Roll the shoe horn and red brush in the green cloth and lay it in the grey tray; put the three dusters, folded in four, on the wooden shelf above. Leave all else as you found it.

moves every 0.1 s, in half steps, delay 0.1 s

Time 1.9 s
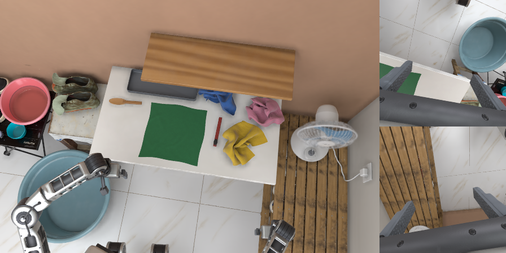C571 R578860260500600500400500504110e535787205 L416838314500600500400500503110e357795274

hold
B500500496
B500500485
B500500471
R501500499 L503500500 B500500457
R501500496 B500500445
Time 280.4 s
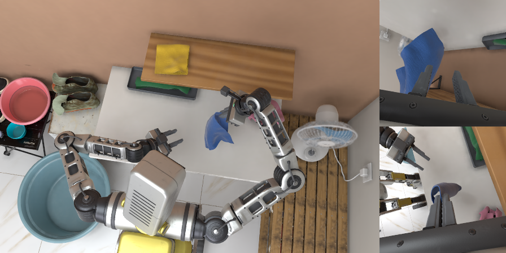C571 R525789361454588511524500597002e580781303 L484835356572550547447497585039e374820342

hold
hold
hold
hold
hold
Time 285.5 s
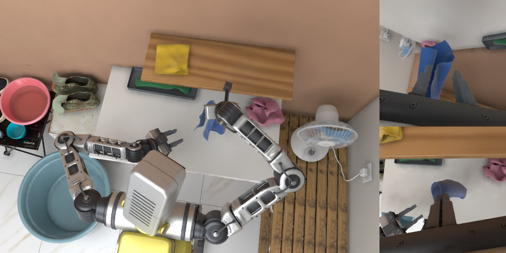C571 R519791369485588544599511511002e577773302 L484835356572550547447497585039e374820342

R492502509499532504500e485480508
R490502508500532503500
R492502506500532503500
R492502506500532503500
R490502508502532504500
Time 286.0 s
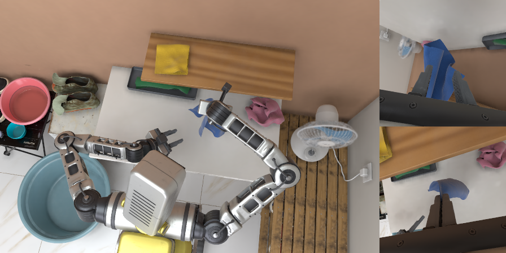C571 R517792371496589546597514481002e573768305 L484834356572550547447497585039e374820342

R489502506500532503500
R490502505500530503500
R492502506501528501500
R495500506501522501500
R493500505501518501500
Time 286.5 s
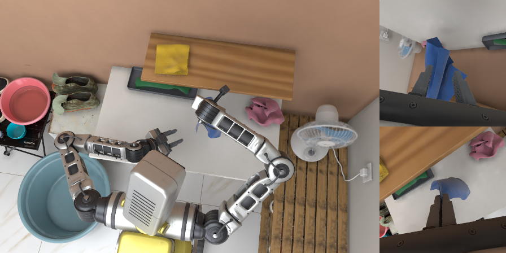C571 R514793373507588547588517455002e568765309 L484835356572550547447497585039e374820342

R496502502501512501500
R497502500500506500500
hold
R499500501500502500500
hold
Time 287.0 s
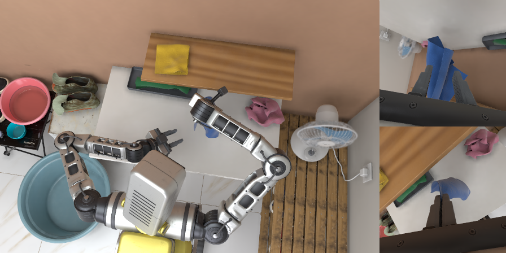C571 R513793373511588546583518447002e565764310 L484835356572550547447497585039e374820342

hold
hold
hold
hold
hold
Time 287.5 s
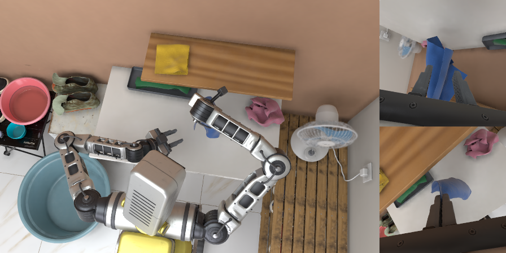C571 R513793373511588546582518446002e565764310 L484835356572550547447497585039e374820342

hold
hold
hold
R501500499500498500500
R503500500499496499500
R503500500497494500500
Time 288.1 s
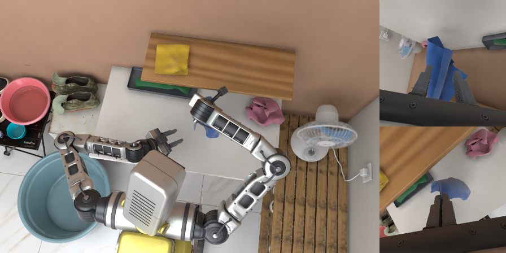C571 R513793373511588546583518447002e565764310 L484835356572550547447497585039e374820342

R501500501497492500500
R503500500497488500500
R504500501496484499500
R507500501496480499500
R507500501494478500500
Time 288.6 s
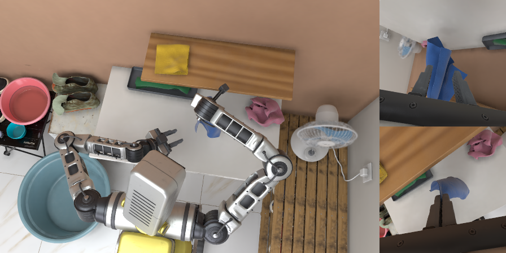C571 R514793373506590544588515456002e567765310 L484835356572550547447497585039e374820342

R507498501494474500500
R507500501496472499500
R508500500497474500500
R508500500496474502500
R507500501497472500500
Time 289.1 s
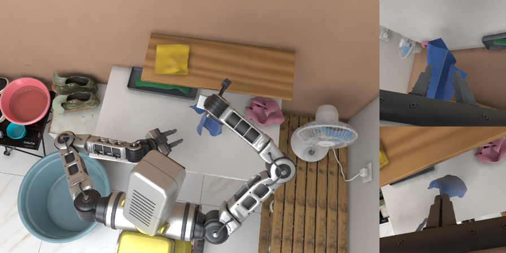C571 R516793374496591541596514477002e570768309 L484835356572550547447497585039e374820342

R507500501497472500500
R507500501497472500500
R508500500499472501500
R508500500499472501500
R509500502500472503500
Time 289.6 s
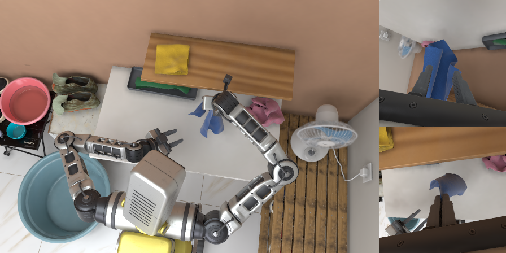C571 R518793374484592536599515506002e573772307 L484835356572550547447497585039e374820342

R507500501501472501500
R507500501501472501500
R508500500501472501500e508504491
R510500501503474503500
R508500500503474503500
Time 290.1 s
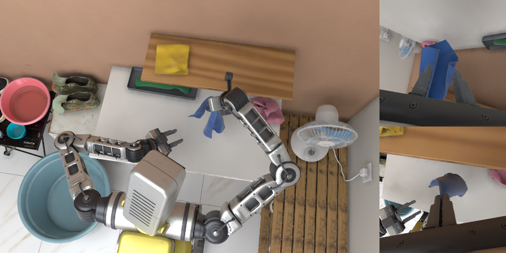C571 R520793374475591532594516529002e575774306 L484835356572550547447497585039e374820342

R507500501503472503500
R507500501503474503500
R507500501504476504500
R506500500504478504500
R504500501503482503500
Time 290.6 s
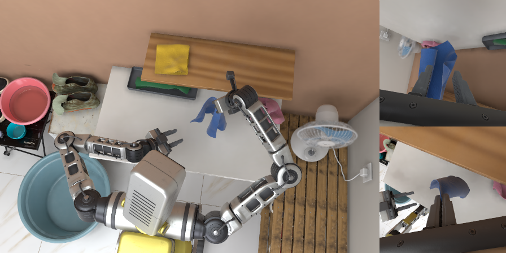C571 R523793374464589528583517553002e577778306 L484834356572550547447497585039e374820342

R504500501501486501500
R503500500501490501500
R503500500501492501500
hold
hold
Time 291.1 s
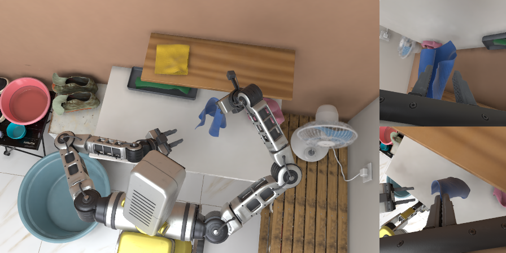C571 R523793374461588525578518560002e577779306 L484835356572550547447497585039e374820342

hold
hold
hold
hold
hold
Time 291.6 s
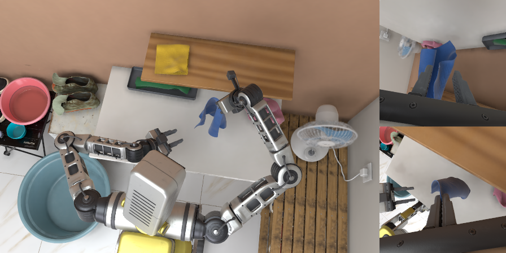C571 R523793374461588525578518560002e577779306 L484835356572550547447497585039e374820342

hold
hold
hold
hold
hold
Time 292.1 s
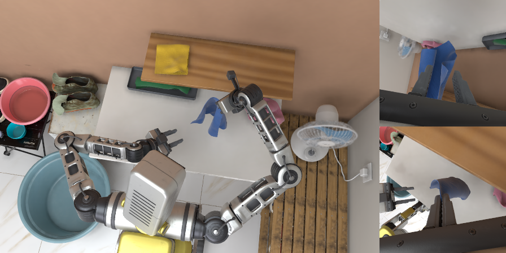C571 R523793374461588525578518560002e577779306 L484835356572550547447497585039e374820342

hold
hold
hold
hold
hold
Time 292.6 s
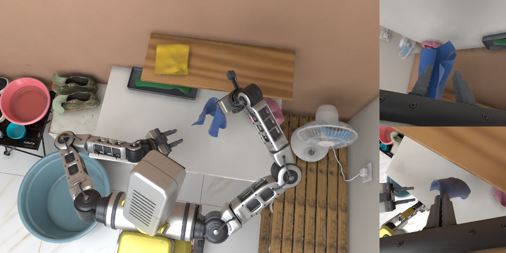C571 R523793374461588525578518560002e577779306 L484835356572550547447497585039e374820342

hold
hold
hold
hold
hold
